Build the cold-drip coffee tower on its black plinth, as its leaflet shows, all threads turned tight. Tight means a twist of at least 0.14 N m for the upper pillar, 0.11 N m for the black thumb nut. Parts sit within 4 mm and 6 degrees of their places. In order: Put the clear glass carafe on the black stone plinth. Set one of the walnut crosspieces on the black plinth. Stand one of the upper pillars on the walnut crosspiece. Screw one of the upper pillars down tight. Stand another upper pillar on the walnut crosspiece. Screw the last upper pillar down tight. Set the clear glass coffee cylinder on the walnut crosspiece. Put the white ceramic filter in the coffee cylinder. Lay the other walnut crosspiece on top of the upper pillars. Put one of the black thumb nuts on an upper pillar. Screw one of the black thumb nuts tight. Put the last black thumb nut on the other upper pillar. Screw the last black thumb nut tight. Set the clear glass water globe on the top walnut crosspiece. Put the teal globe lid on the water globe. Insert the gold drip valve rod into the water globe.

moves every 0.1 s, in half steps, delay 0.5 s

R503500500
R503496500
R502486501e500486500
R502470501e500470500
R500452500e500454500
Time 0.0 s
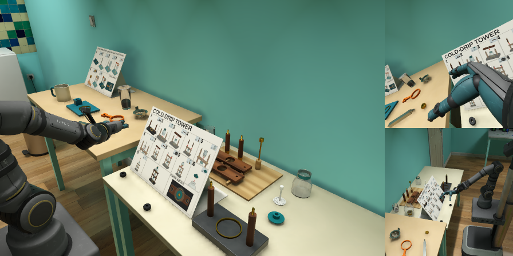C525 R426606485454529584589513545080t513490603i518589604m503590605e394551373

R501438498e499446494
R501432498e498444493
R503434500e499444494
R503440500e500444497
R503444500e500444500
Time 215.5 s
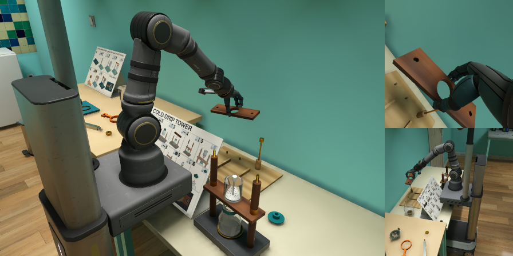C525 R545604511520598510560480577052t513506605i517571605m503571605e478518437

R503426466504510501500e475496447
R501448458502512504500e478498454
R502472465499510504500e486500467
hold
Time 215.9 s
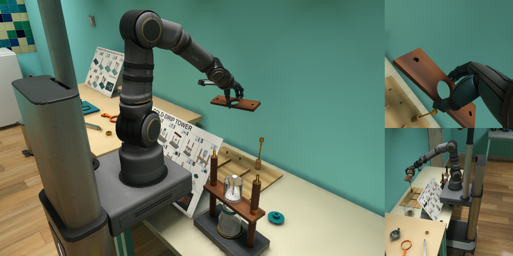C525 R545593510521597514560476576052t513506605i517571605m503571605e472517435

hold
hold
hold
hold
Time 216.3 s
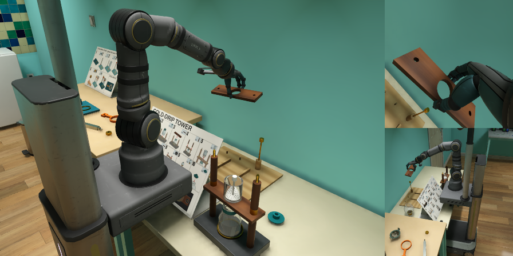C525 R545582506522596515563474573052t513507605i517571605m503572605e468516426

B495496500
B487490500
B478482500
B469476500
B462470500
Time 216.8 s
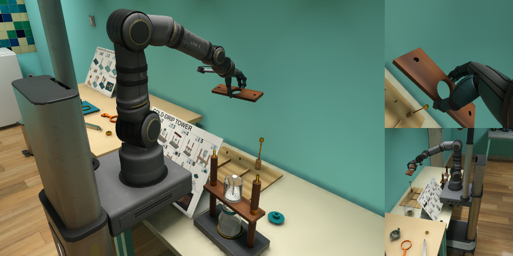C525 R545581503521597514565475571052t513507605i517571605m503572605e467516424

B455465499
B451461499
B447458499
B446457500
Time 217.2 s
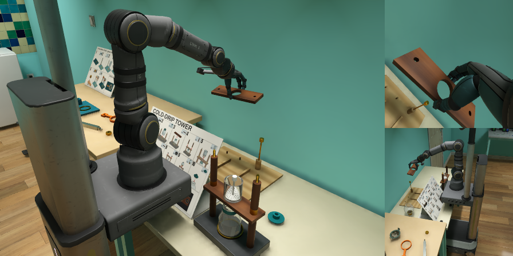C525 R544581498521597514565475571052t513507605i517571605m503572605e466516418

B446457500
B449459500
B452462500
B457466500
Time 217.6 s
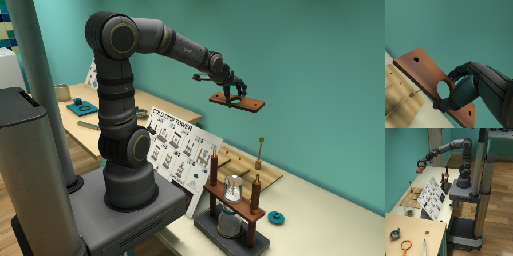C525 R540581475521597514566475571052t513507605i517571605m503572605e462516396

B464471499
B472478499
B480485500
B489492500
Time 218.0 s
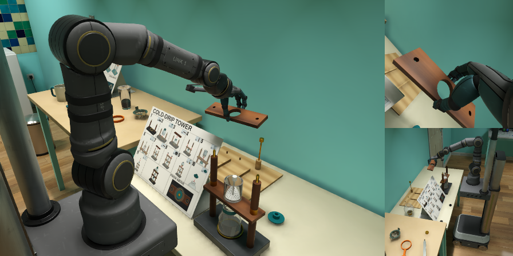C525 R536581450521597514566475571052t513507605i517571605m503572605e457516368

hold
hold
hold
hold
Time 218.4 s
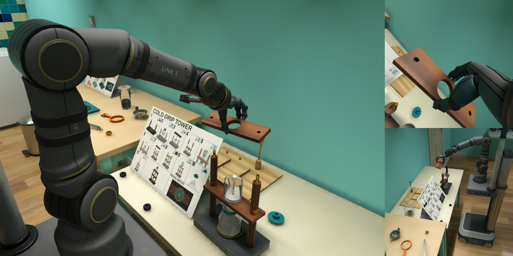C525 R532581427521597514566475571052t513507605i517571605m503572605e454516349

R501502496499500502500
R504516483495504508500
R506534466490510520500
R508554448483516530500
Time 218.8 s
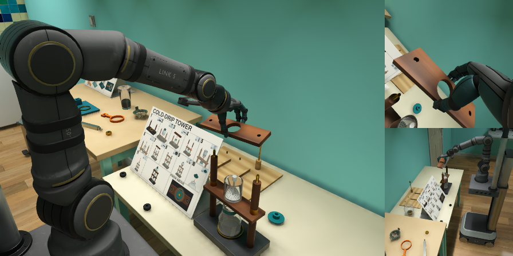C525 R532581424521597514566475571052t513507605i517571605m503572605e453516345

R508566441480518535500
R508566455483516530500
R506560473489512521500
R504540491
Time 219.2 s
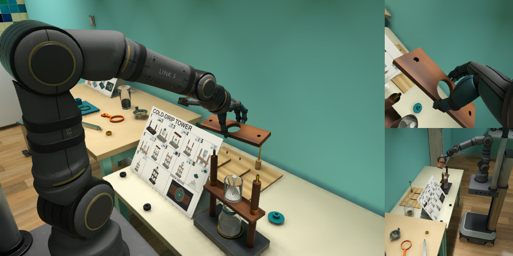C525 R532582423520597513566476571052t513507605i517571605m503572605e454516345

R502520497497504505500
hold
hold
hold
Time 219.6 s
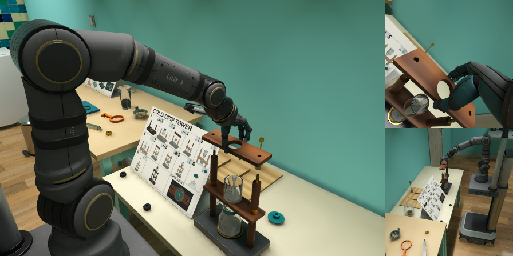C525 R532591415504600503575495566052t513507605i517571605m503572605e456516349

hold
R502502501
R502504501498500499500
R502508501
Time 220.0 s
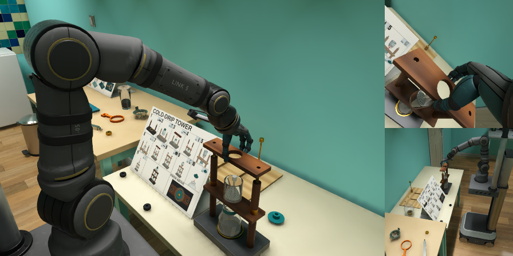C525 R532596413499600500577501564052t513507605i517571605m503572605e458516352

R502510501
R502514501
R502514501
R503514499
R503514499
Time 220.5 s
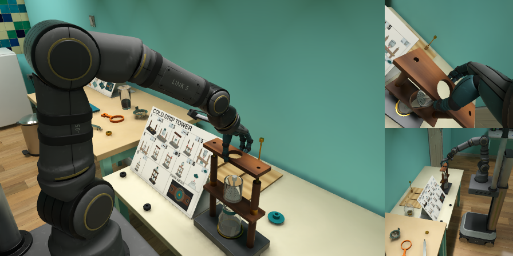C525 R532596413499600500577501564052t513507605i517571605m503572605e458516352

R501514498
R500514500
R500514500
R500514500
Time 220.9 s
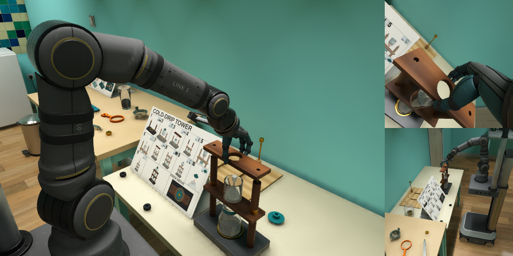C525 R532599414500600499577501564052t513507605i517571605m503572605e458516353

R501514498
R501514498
R503514499
R502514501
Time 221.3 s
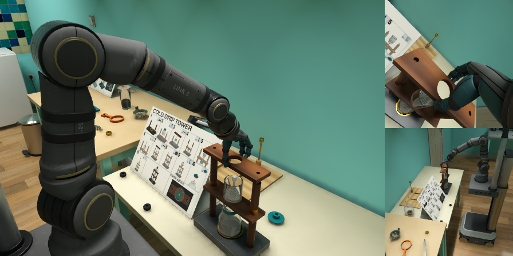C525 R532601413500600499577501564052t513507605i517571605m503572605e459517354

R502512501
hold
hold
hold
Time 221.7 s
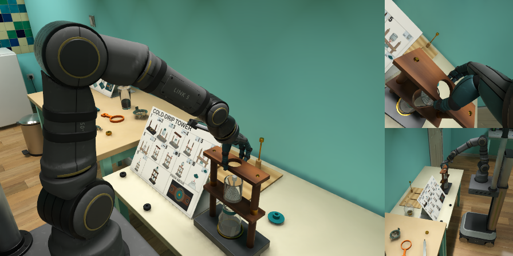C525 R532603413500600499577501564052t513507605i517571605m503572605e459517355

Rt500522497i500486499m500492499
Rt500508500i500495500m500497500
Rt500499500i500501500m500501500
R500498500t500499500i500501500m500501500
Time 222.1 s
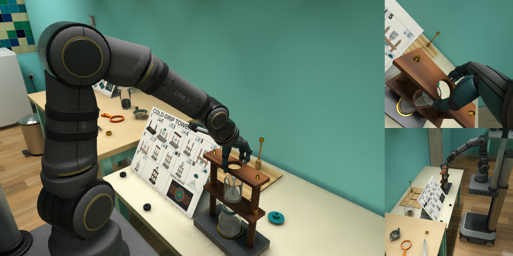C525 R532605413500600499577501564052t513507605i517571605m503572605e460517356

R499478502t500499500i500502500m500502500
R493456507500496500500t500498500i500502500m500503500
R470444524500488500500t500495500i500505500m500505500
R444448545500480500500t500492500i500508500m500508500
R420458564500472500500t500494500
R405464576500466500500m501504500
R397470581500464500500
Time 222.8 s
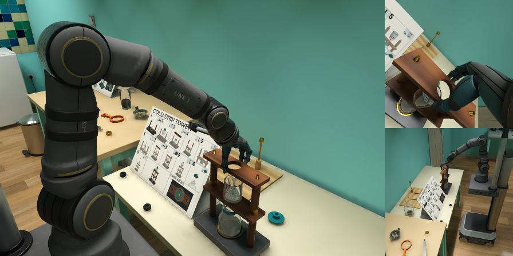C525 R532605413500600499577501564056t513504605i518573605m503573605e460517356

R393472583500462500500t500501500
R392476585502462501500
R392478585502462501500
R392484585502462501500
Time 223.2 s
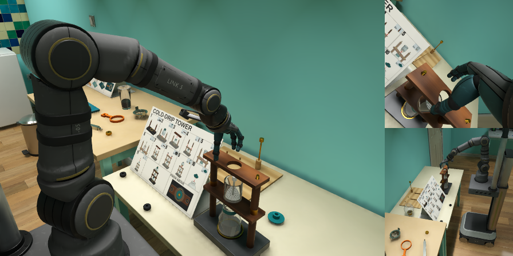C525 R525597419500600499571500570071t513497605i518581605m503581606e456516351

R392490585499462502500
R391494586499462502500
R391496586500462500500
R392498585502462501500
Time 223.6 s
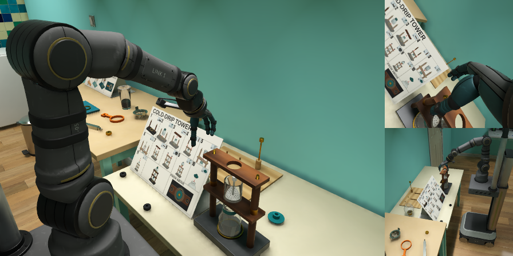C525 R508592433501600499555500584072t513497605i518582605m504582606e454516350

R392502585502462501500
R393508583502462501500
R395518584502460501500
R398536579502460501500
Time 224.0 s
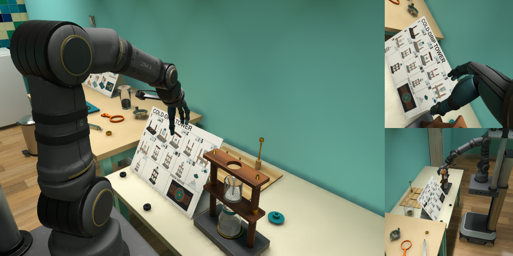C525 R490590447501600499536501593072t513497605i518582605m504582606e454516354

R405556576501458503500
R416578567501460503500
R426594559502460501500
R434606553502462501500
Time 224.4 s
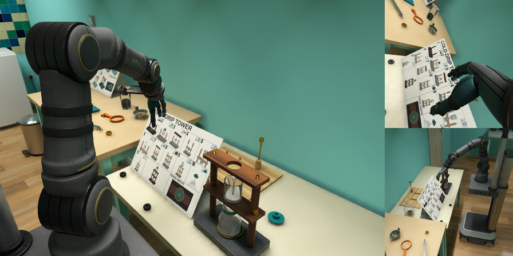C525 R472590461501600499515501599072t513497605i518582605m504582606e455518362

R439612549502462501500
R443614547502462501500
R443616547502462501500e519578584
R444616545502462501500
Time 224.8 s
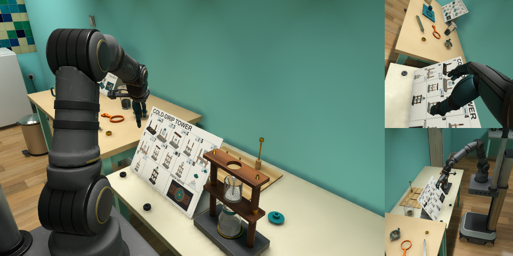C525 R457596472501600499495501600072t513497605i518582605m504582606e455522375

R442616545502462501500
R442614545502462501500
R444614545502464501500
R450612539502466501500
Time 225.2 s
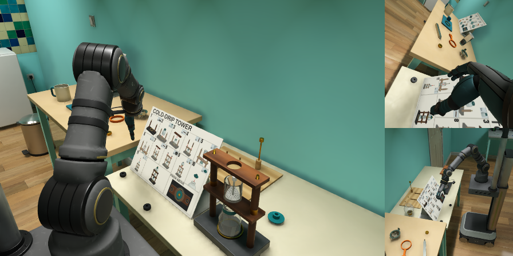C525 R445616482501600499470501596072t513497605i518582605m504582606e459531390

R460608531502470501500
R474594521503478499500
R486576510501484498500
R495548504
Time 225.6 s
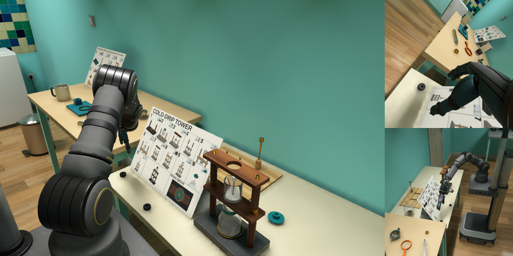C525 R435635490500600499450501587072t513497605i518582605m504582606e461546403

R500524500500496500500
hold
hold
hold
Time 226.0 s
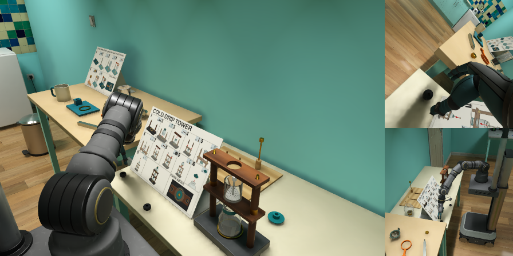C525 R428652496500600500436500577072t513497605i518582605m504582606e460566411

R503516499502500501500t500505500i500494500m500495500
R504534501t500511500i500489500m500489500
R504548501t500511500i500489500m500489500
R503548499t500506500i500497500m500499499
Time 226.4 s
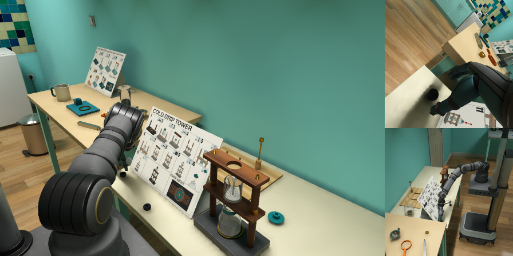C525 R427659497501600500433501574072t513497605i518582605m504582606e459572413

R501544498t500500499i500499500m500499500
R501540498t500501500i500498500m500499500
R501528498t500512499i500491499m500493499
Rt500502500i500499500m500498500
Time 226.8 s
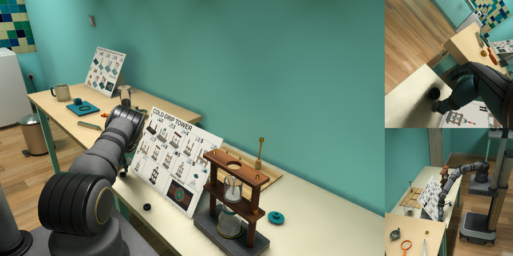C525 R427662497500600500433500574057t513504605i518574605m504575606e460574413

Rm500499500
hold
Ri500501500
hold
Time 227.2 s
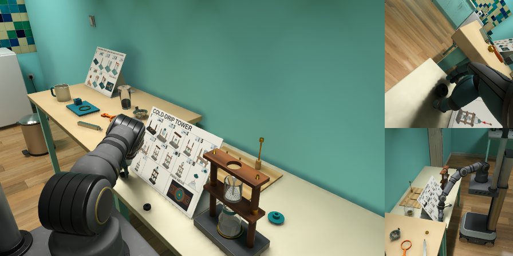C525 R427669497500600500433500574052t513507604i518571605m504573605e459580414

Rt500505500i500495500m500495500
hold
Rt500505500i500495500m500495500
Rt500504500i500495500m500495500
Rt500504500i500495500m500495500
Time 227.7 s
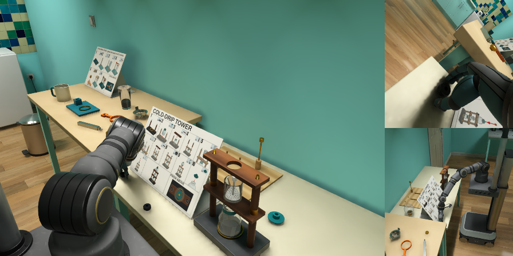C525 R427671497500600500433500574047t513510604i518570605m504570605e459582414

Ri500495500m500495500
Rt500504500i500495500m500495500
Rt500504500i500495500m500495500
Rt500504500i500495500m500495500
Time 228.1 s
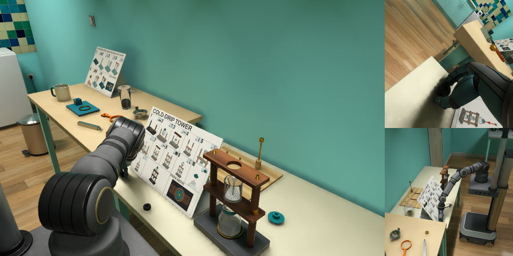C525 R427671497500600500433500574037t513514604i518564605m504565605e459582414

Rt500504500i500494500m500495500
Rt500499500i500499500m500495500
Rm500495500
Rt500507499i500495499m500499500
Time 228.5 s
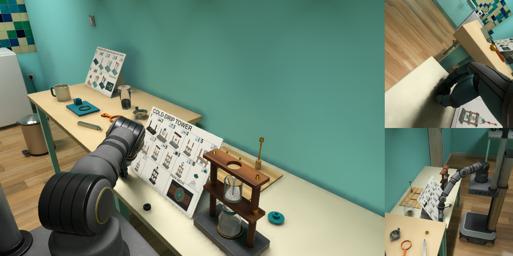C525 R427671497500600500433500574027t513518604i518558605m504558605e459582414

Rt501514497i500491498m500499499
Rt500512498i500493498m500500499
Rt500512498i500493498m500498499
R503490499t501512497i499492497m500497498
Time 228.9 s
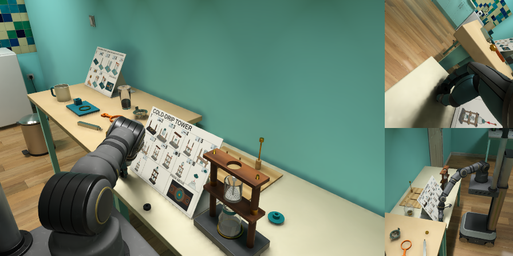C525 R427670497500600500433500574023t513518605i518556606m504553606e459582414

R503474499
R503460499
R503454499
R501464498t501512497i500491498
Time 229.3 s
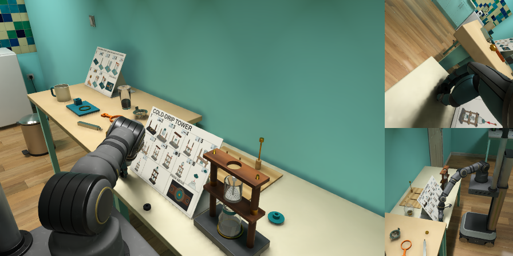C525 R427671497500600500433500574021t513520605i518554606m504554605e459582414

R501478498t501513497
hold
Ri499490497
Rm500496499
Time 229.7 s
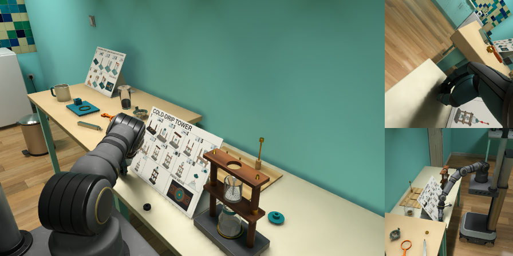C525 R427667497500600500433500574021t513520604i518555605m504553605e460579414

Rt502514497
R501494498
R510472492
R522444485499500502500t502515496i499489497
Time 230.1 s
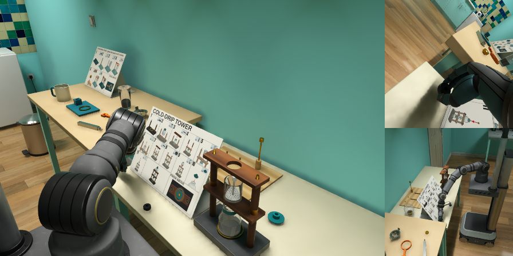C525 R427663497500600500433500574021t513521604i518554606m504554605e460576413

R534412477
R544392469
R547378464
R548374462
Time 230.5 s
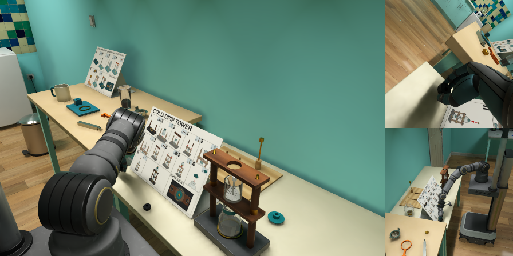C525 R427663497500600500433500574020t513521605i518554606m503553605e460575413

R550372464
R550372464497500501500
R550372464
R550372464
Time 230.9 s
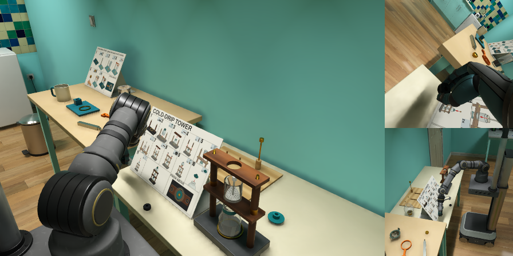C525 R432652494499600500433499574020t513521605i517555606m503553605e465564410

R550372464499500502500
R553372463
R558378459498498503500t500515496i500488496
R566386455
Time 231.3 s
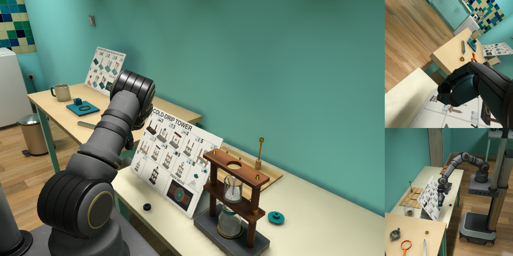C525 R439631488499600500433499574020t513521605i517555606m503553605e470548402

R578404443
R590422435497500501500e503458437
R601448425
R609470421
